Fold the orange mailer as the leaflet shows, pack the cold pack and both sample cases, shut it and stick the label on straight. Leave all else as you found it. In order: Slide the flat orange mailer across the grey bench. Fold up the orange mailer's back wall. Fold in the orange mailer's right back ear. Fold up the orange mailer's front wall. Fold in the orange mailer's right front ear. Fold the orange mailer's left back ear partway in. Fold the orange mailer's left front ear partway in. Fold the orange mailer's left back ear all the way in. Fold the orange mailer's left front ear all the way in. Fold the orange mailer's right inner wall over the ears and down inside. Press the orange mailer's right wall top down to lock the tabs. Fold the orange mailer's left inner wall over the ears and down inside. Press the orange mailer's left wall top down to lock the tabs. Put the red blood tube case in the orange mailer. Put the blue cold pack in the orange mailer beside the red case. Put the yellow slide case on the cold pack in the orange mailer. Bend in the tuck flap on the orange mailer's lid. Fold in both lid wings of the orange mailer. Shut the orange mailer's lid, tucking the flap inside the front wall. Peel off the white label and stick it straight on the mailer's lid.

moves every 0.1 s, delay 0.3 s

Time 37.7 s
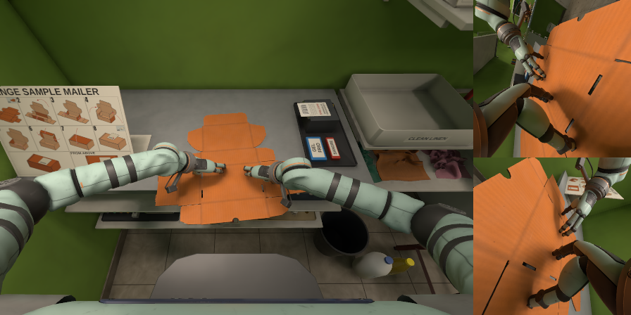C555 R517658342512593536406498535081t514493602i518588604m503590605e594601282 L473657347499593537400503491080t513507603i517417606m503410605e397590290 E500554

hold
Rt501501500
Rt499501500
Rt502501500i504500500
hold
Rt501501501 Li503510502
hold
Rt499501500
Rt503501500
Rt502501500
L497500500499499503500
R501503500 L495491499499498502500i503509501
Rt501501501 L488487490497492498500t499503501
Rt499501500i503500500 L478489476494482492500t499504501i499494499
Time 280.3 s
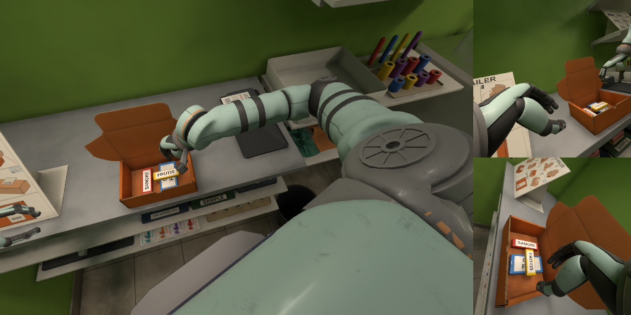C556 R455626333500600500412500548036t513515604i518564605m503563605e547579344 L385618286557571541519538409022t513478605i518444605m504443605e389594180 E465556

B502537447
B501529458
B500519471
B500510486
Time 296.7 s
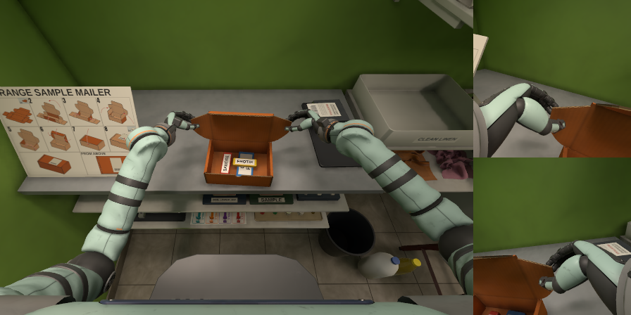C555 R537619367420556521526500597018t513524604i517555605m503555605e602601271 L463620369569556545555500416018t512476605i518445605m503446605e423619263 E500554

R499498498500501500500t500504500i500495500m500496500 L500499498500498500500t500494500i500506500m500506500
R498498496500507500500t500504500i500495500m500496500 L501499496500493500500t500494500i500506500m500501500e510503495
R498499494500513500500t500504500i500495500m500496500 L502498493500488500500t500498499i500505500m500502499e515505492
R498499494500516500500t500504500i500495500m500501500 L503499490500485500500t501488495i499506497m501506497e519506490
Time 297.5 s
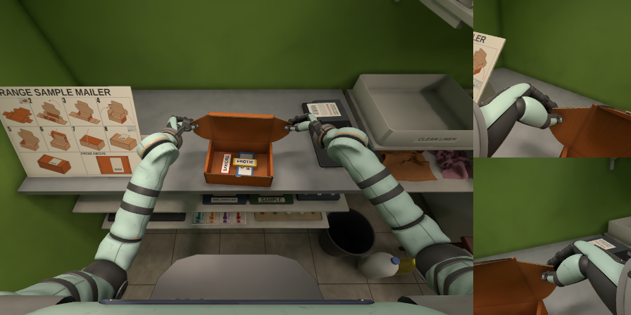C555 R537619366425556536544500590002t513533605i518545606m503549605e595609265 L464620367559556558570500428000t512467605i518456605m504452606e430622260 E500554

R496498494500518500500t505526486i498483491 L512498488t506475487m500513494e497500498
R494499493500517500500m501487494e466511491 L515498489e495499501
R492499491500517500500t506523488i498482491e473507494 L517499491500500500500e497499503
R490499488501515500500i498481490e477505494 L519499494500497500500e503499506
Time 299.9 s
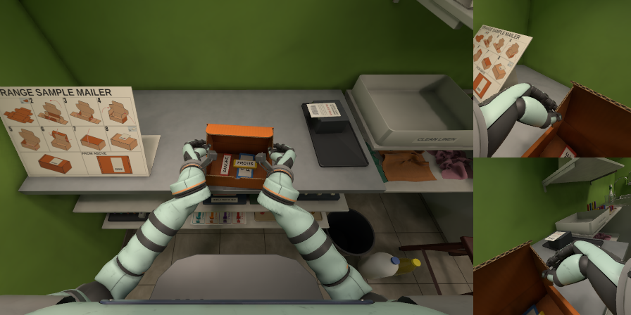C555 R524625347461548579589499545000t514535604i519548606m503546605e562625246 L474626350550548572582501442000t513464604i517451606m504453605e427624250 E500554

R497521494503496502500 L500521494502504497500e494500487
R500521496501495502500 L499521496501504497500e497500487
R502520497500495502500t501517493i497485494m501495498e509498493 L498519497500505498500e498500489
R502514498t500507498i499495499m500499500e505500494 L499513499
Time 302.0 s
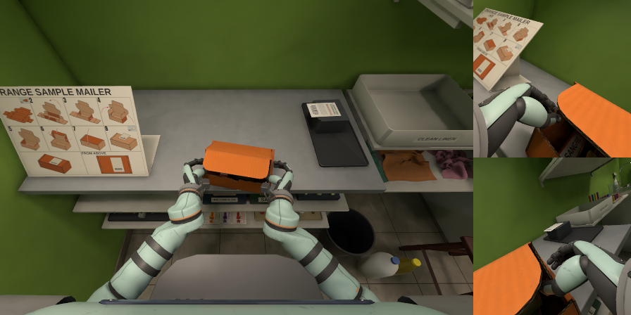C555 R524639340454539580587500550033t513516605i518561605m504561605e570624237 L473639344557539573579501438000t511466604i516454605m504454605e424624238 E500554

R502492480e498498476
R502491477t500502500
R501493485 Li499517492m500505498
hold
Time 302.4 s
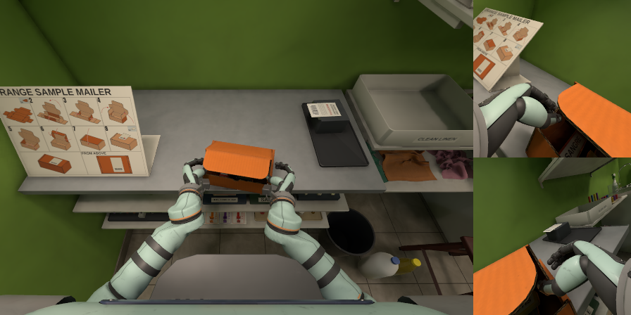C555 R525638337454539580587500550032t513517605i517561605m504561605e569624233 L473639344557539573579501438000t512466604i517454605m503454604e424624238 E500554

Rt500504500
Lt501477489i496514494m500503499
R500499500t500501499i500503500m500503499
R497499496t500499499i500504501m500504500 Li497515493
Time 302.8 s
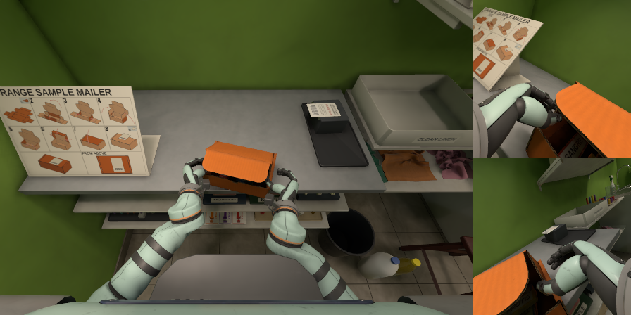C555 R525636331454539580587500549033t513516605i517561605m504561605e569623227 L473639344557539573579500438000t513466604i520454605m503455604e424624239 E500554

R494499492t500498499i500504500m500504500 Li502518491
R494500486500499500500
R495503482500497500500t500498500
R497510482500494500500 Lt501477489i500516492
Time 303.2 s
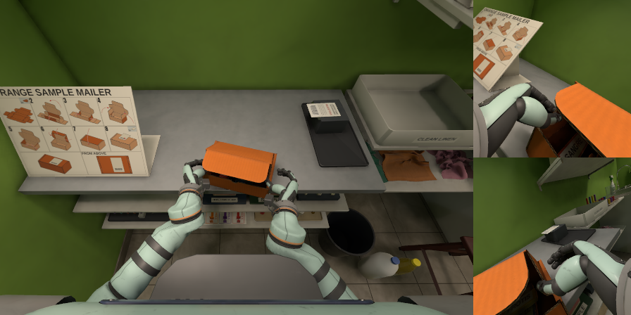C555 R524636331454539580587500550035t513516604i517564605m504563605e568623226 L473639344557539573579501438000t513466604i514455605m503455604e424624238 E500554

R499517486500492500500e511495487
R500521494500494500500e501497489
R501522501500497500500e494500494 Li498514493m500502499
R502515508e495502502
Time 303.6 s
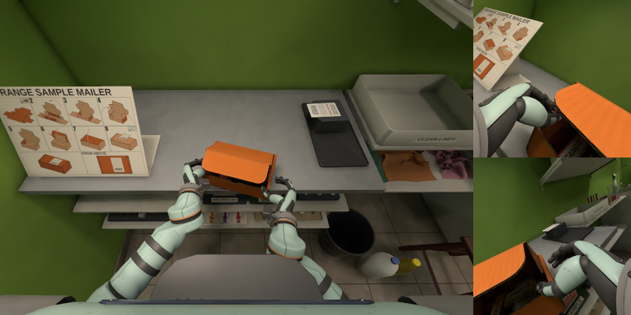C555 R522638323451539578584500554039t513514604i517566605m504565605e571622221 L473639344557539573579500438000t513466604i517455605m503455604e424624238 E500554

R504506513e498503508
R505501514500498500500e499502508
R505499514500497500500e499501506
R505499514500497500500e500501507 Lt498477489
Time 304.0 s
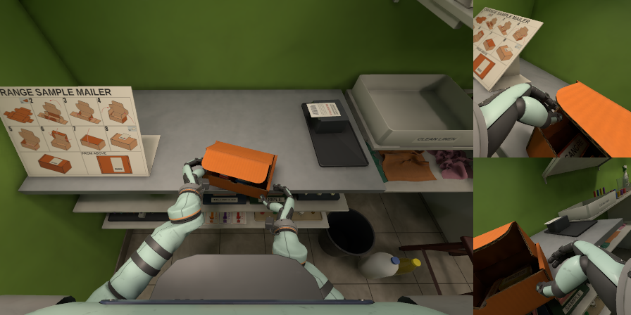C555 R522647323446539575581500559040t513514604i517566605m504566605e570622219 L473639344557539572579500438000t514466604i519455605m503456604e424624239 E500554

R505499513500497500500e502501508 L500500500
R504499513500496500500e504502509 Li497514494m500500501
R504499513500496499500e505502511
R504499513500497499500
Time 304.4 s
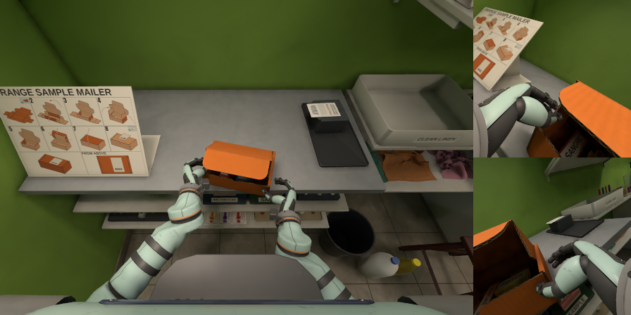C555 R524647329443538573579500562041t513512604i517566605m504566605e570622222 L473639344557539573579500438000t515465604i520454605m503456604e424624239 E500554

R503499513500497500500t500503500 Lt500479489i498519491
R502499508 Li499518492
Rt500504500
Rt500505500
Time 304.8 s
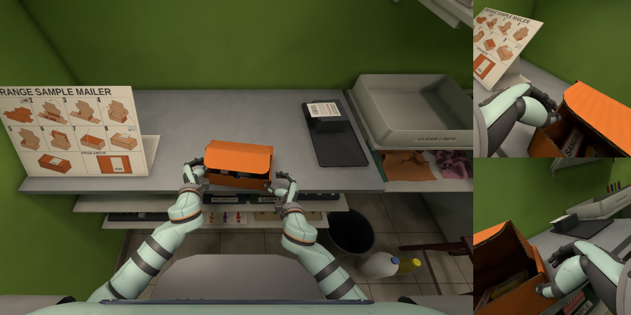C555 R526647334439539569575499566042t513511604i517566605m504566605e572623226 L473639344557539573579500438000t512464604i518452606m503456604e424624238 E500554

Li500520491
R501498499t500501501i500503501m500504500
R508495490499499499500
R516491483498498496500t501500500i500503500 Lt502477489i500518491m500499500
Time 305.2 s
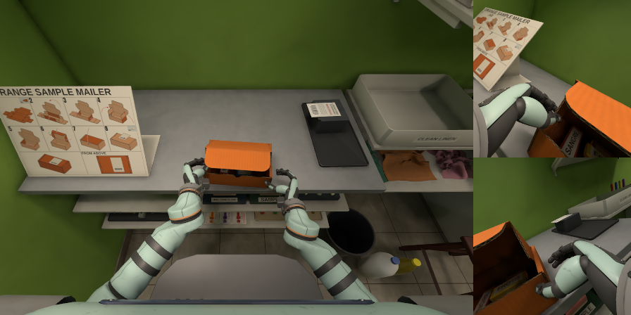C555 R527647336438539568574500567042t513511604i517566605m504566605e573623228 L473639344557539573579500438000t511465604i516452605m503457605e424624238 E500554

R514484487495494489500t500498500
R507478495492490483500t500497499e542487522
R503476501490488479500e540485534 Li498516493
R501475503489486477500e533485539
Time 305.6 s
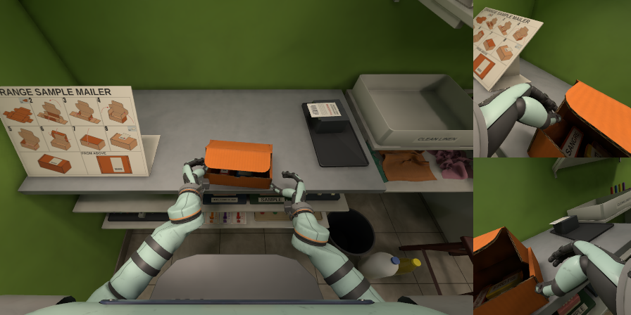C555 R530645332438542567573499569044t513512605i517569606m504569605e578621225 L473639344557539573579500438000t511466604i517453605m503457604e424624238 E500554

R500475503489485477500e525485541 Li498517492
R500475502489486478500e517487541 Li500520490
R500475502488486477500e509488542
R500476503488486477500e502490543 Lt502478489i499518491
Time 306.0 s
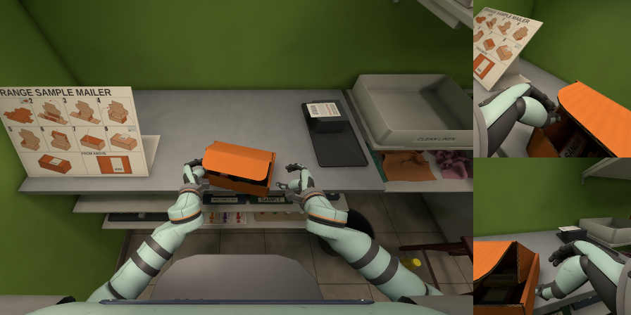C555 R533635331446571546555488583048t512509604i517570605m504569605e594615237 L473639344557539572579500438000t511465604i515453605m503456604e424624238 E500554

R500475503489487477500e496491543 Li498515493
R499476502489487477500e490492543 Li498517492
R495477503489487479500
R489477504490489481500
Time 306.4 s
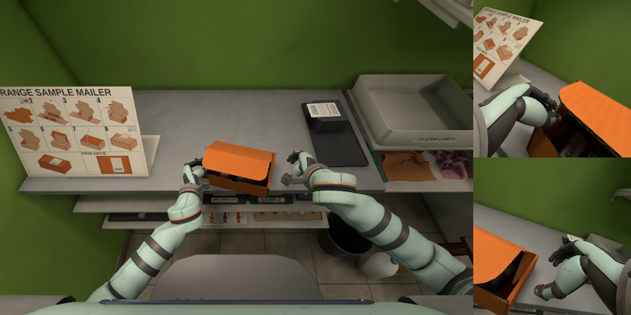C555 R534625331468592522532488594048t512509604i517570605m504569605e599610256 L473639344557539572579500438000t512465604i518454605m503456604e424624238 E500554

R477477506493492486500 Li499519491
R464478509496495492500
R454480511
R449483512500500499500e445496527
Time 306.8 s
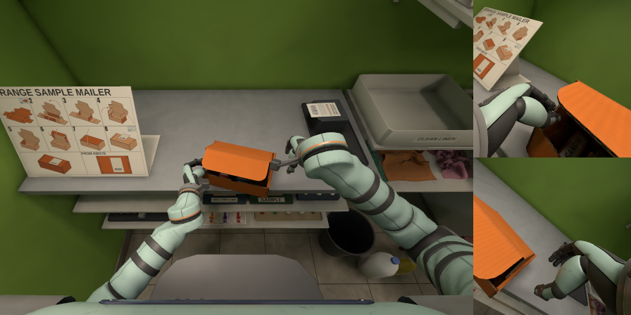C555 R531616332495600505512496599048t512509604i517570605m504569605e591607274 L473639344557539572579500438000t512464604i516453605m503456604e423624238 E500554

R447494512e456490524
R451507512e473483523
R467517509e491485517
R484521505e502493507
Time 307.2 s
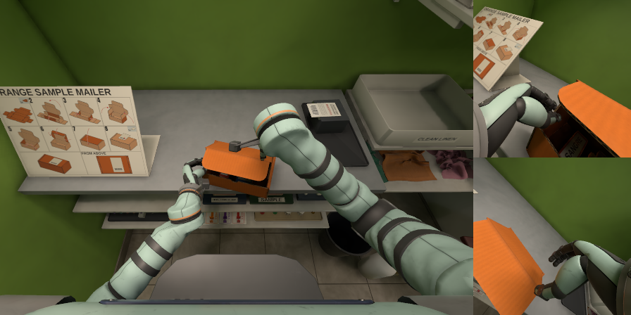C555 R514609336500600502508498600048t512509604i517570605m504569605e568607288 L473639344557539572579500438000t512465604i518453605m503456604e424624238 E500554

R495514502
hold
hold
R501499499
